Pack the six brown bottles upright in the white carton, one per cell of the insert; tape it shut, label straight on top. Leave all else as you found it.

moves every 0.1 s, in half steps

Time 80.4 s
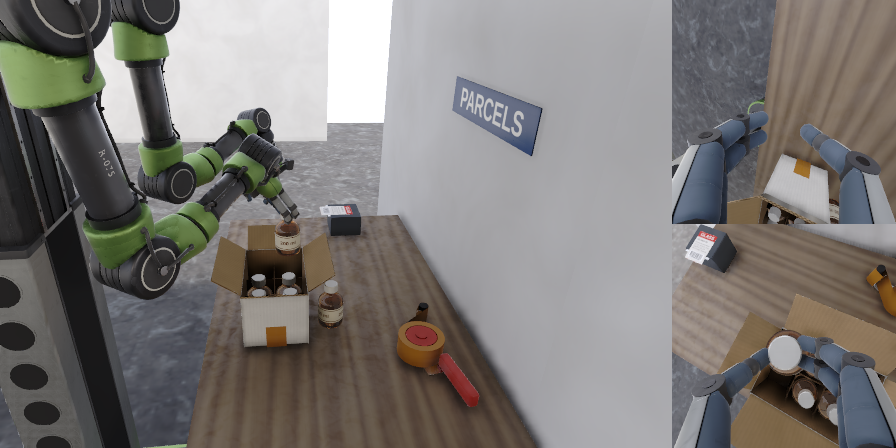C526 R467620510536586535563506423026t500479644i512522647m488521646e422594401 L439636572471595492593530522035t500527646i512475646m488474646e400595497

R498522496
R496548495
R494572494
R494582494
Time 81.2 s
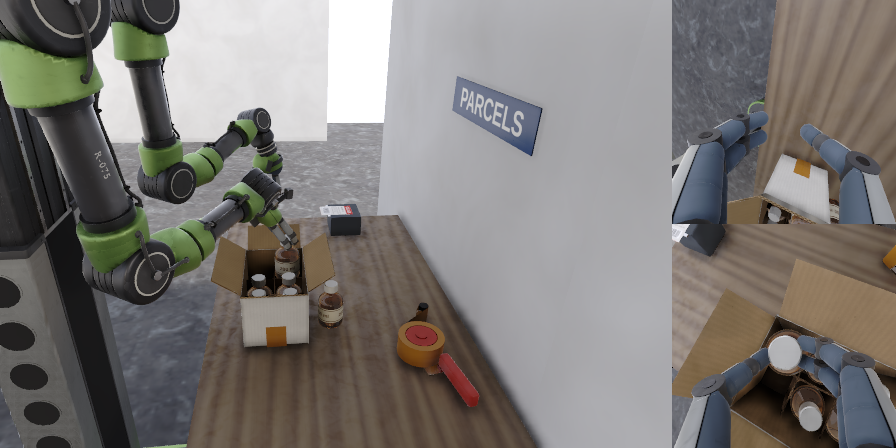C526 R467641510535587535563506423026t500479644i512522647m488521646e421594398 L439636572471595492593530522035t500527646i512475646m488474646e400595497

R498592496
R498586496
R499570497
R499554497
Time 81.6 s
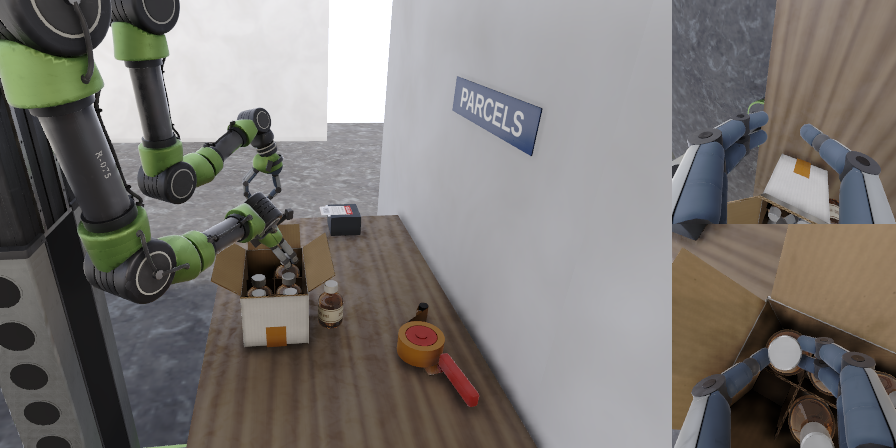C526 R467654510535587535563506423026t500479644i512522647m488521646e421594399 L439636572471595492593530522035t500527646i512475646m488474646e400595497

R499534497
hold
hold
hold
hold
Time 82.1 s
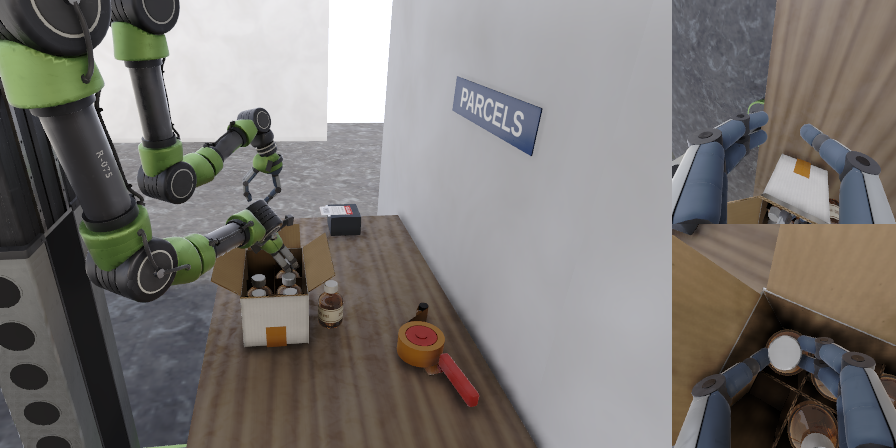C526 R467657510536586536563506423026t500479644i512522647m488521646e421594399 L439636572471595492593530522035t500527646i512475646m488474646e400595497

Rt500510497i500490497m500492498
Rt500501500i500499500m500499500
Rt500499500i500501500m500502500
Rt500498500i500503500m500503500
Rt500498500i500503500m500503500
hold
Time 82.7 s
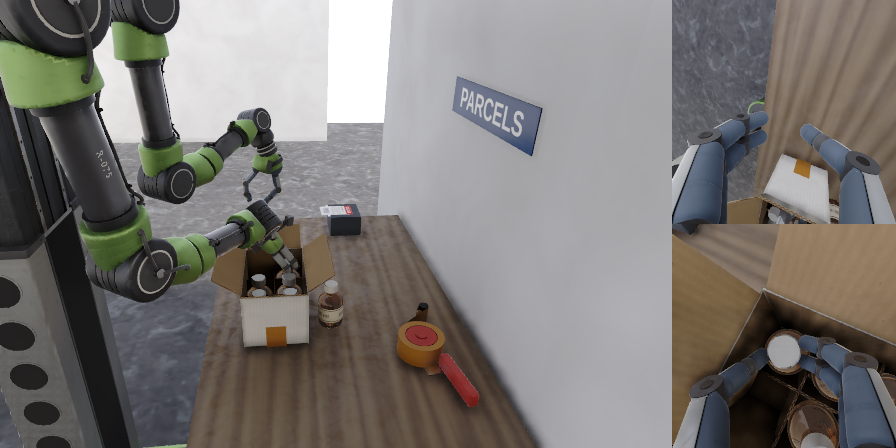C526 R467657510536586535563506423031t500476645i512525647m488523646e421594399 L439636572471595492593530522035t500527646i512475646m488474646e400595497

hold
Rt500500499m500503500
R498488496
R498468496m500503500
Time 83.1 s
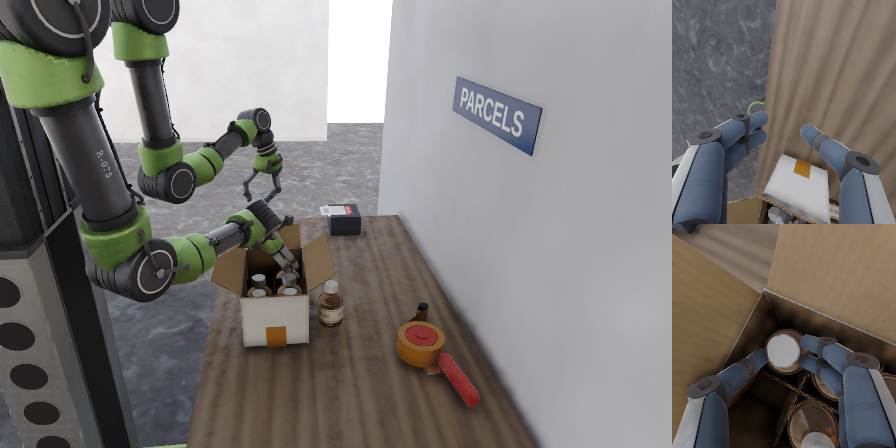C526 R467657509536587535563506423033t500475644i512526647m488524646e421594399 L439636572471595492593530522035t500527646i512475646m488474646e400595497

R500436496m500503500
R502402497498502503500m500502500
R516386489494506515500t500500501
R537384478484510530500t500499501
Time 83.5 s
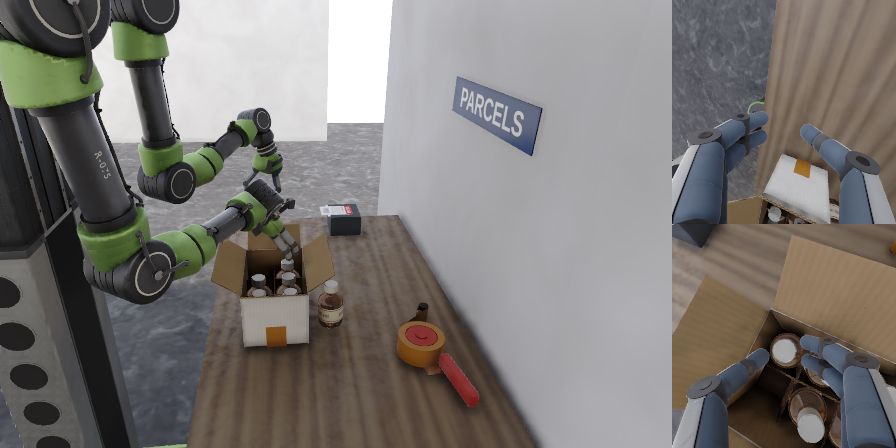C526 R468643509533588533562507422034t500475645i512526647m488526646e421594399 L439636572471595492593530522035t500527646i512475646m488474646e400595497

R558394465476516548500t500498501
R575404456469520560500
R585410448464524569500
R588412445463524574500
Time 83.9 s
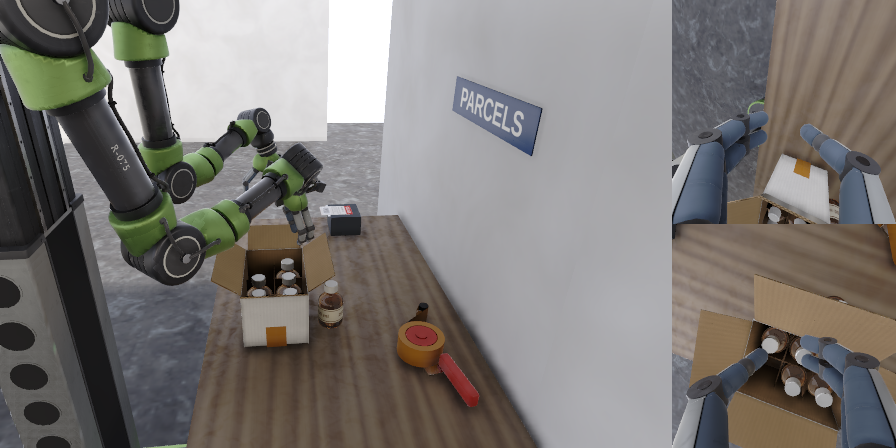C526 R478629502506599516550511414036t500473645i512526647m488526646e431591408 L439636572471595492593530522035t500527646i512475646m488474646e400595497

R588412443463526574500
R585414443464524572500
R578422447466522566500
R570432453471518557500
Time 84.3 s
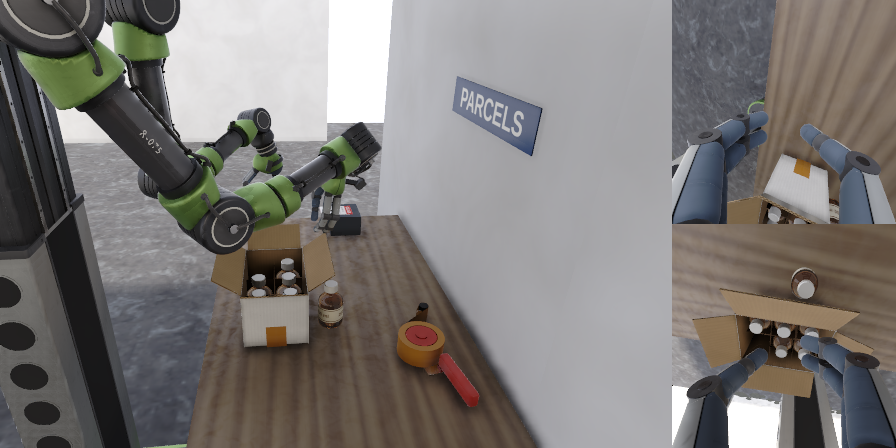C526 R491617494469595499534510407036t500473645i512526647m488526646e449582419 L439636572471595492593530522035t500527646i512475646m488474646e400595497

R555446463475516546500
R541458471481512535500
R526472480488508523500
R514482488493504512500
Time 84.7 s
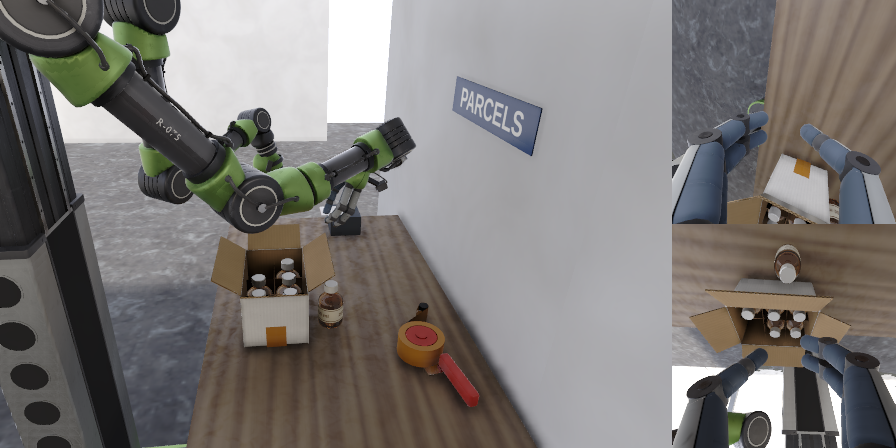C526 R497610490452587492527506404036t500473645i512526647m488526646e461574423 L439636572471595492593530522035t500527646i512475646m488474646e400595497

R504492493
hold
hold
hold
R498504499 L499504497
